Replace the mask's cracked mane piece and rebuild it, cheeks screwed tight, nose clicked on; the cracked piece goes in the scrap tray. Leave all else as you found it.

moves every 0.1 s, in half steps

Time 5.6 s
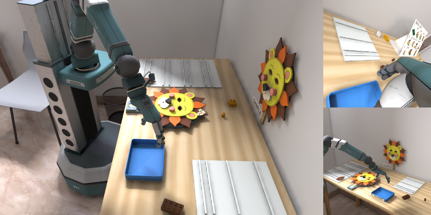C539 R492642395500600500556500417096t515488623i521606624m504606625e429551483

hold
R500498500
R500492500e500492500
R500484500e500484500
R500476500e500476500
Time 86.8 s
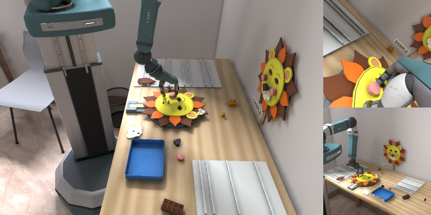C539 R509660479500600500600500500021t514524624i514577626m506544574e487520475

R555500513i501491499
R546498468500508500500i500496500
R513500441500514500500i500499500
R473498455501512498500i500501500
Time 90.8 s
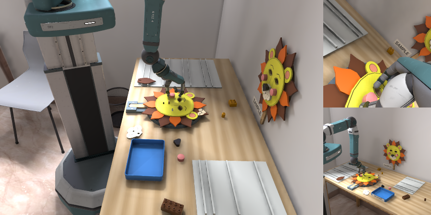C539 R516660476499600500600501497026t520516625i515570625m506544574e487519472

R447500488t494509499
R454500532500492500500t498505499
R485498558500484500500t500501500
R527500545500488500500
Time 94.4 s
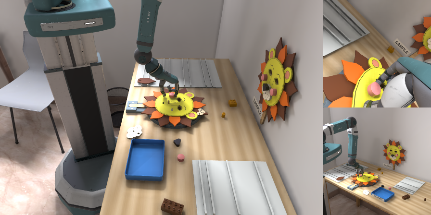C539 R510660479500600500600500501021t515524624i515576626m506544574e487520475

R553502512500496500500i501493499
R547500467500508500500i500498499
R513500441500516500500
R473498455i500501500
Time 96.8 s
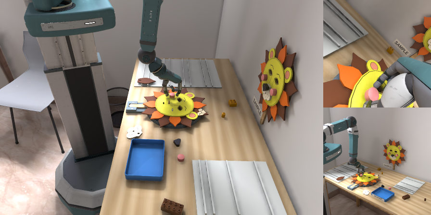C539 R513659477500600500600500499019t515523625i515570625m506544574e487519474

R501502498
Rt500506500i500495500
R500500500t500501500i500495500
R500498500i500495500
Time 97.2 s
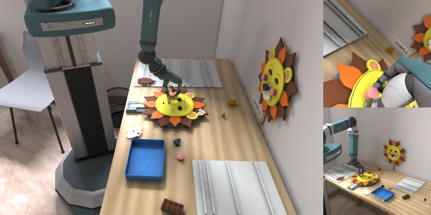C539 R513660477500600500600500499012t515527625i515565626m506544574e487519474

R500498500t500505499i500496499m500500499
R500498500t501510497i501493497m500500497
R498496499t501514496i501491496
Rm500500497
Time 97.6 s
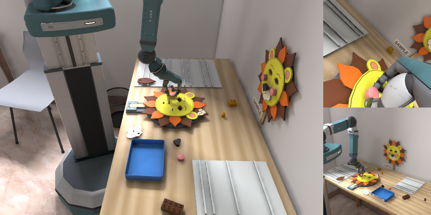C539 R513659477500600500600500499010t515529624i515564625m507544572e487519474

R500496500t500511497i501490497m500500497
Rm500500497
Rm500500497
hold
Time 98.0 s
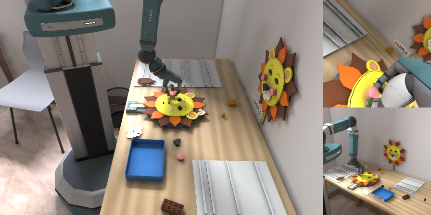C539 R513659477500600500600500499010t515529624i515564625m507544568e487518474

Rm500500497
hold
R500498500m500500497
R500494500
R500492500m500501497
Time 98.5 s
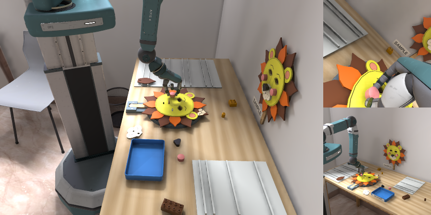C539 R513659477500600500600500499010t515529624i515564625m507544565e487518474

R500490500
R500488500
R502484501
R513480505500498500500
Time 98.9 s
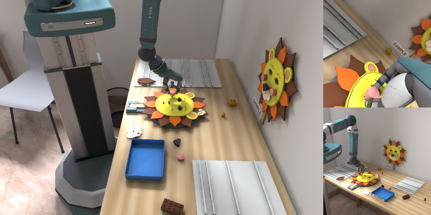C539 R513656477500600500600500499010t515529624i515564625m507545563e486515474

R530478512500496500500
R553484521500494500500
R570494531500492500500
R581498539500492500500
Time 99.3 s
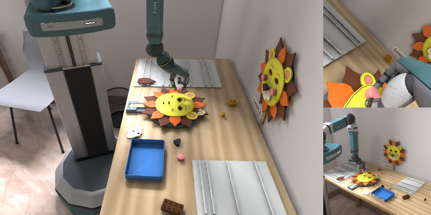C539 R523653481500600500600500503010t515529624i515564625m507545563e486513477

R587500545500492500500
R588500548500490500500
R586500551501490498500
R584502555501492498500
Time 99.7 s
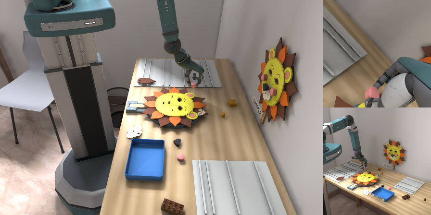C539 R541653491499600500600501509010t515529624i515564625m507545563e486517482

R578510554501492498500
R561532542500492500500
R540554530
R519562515501498498500
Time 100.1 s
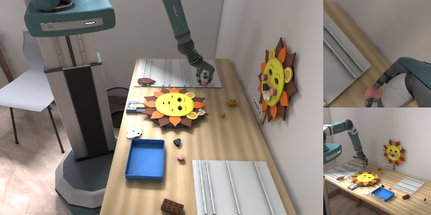C539 R554660500499600500599501514010t515529624i515564625m507545563e488528486

R506554506
R499540502
R498528499
R498516499
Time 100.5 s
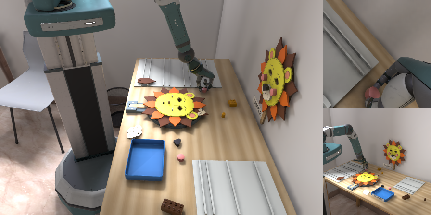C539 R555669501500600500599500514010t515529624i515564625m507545563e488537487

hold
hold
hold
Rt500505499i501495499
Rt500501500i500499500
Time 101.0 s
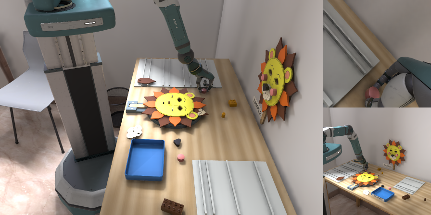C539 R555669501500600500599500514011t515529624i515565625m507545563e488538487

Rt500498500i500502500
Rt500496500i500504500
Rt500491500i500509500m500499503
Rm500499507
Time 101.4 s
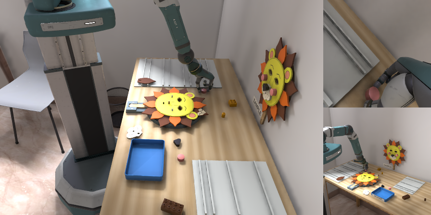C539 R555670500500600500599500514020t515523624i515571625m507544564e488538487

Ri500505500m500498507
Rm500499507
Rm499500505
hold
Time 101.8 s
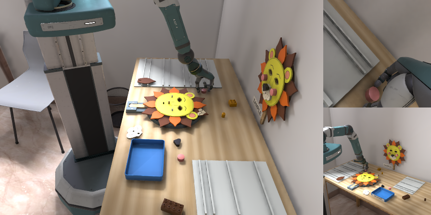C539 R555670500500600500599500514025t515519624i515574625m506543573e488538487

R500492500
R500482500m500500501
R500470500
R498464499
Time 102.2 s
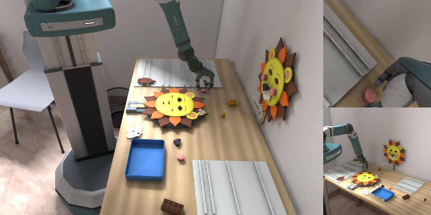C539 R555665501500600500599500514025t515519624i515575625m506543574e488535487

R500466500
hold
hold
R500500500
hold
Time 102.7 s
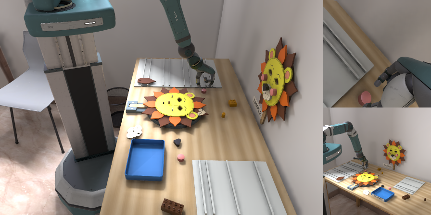C539 R555662501500600500599500514025t515519624i515575625m506543574e488531487

Ri500501500m500500501
Rt500493501i501509502m500501512
Rt500482501i502520501m499511532
Rt501474499i505524500m498540547
